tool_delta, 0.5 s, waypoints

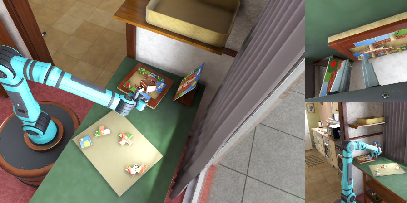R 42 1149 739, 47 65 60, -78 -1 63, 22. Camera 1239, 7 84 53, 100 -8 0

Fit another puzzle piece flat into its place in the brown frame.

R618390361505500504500
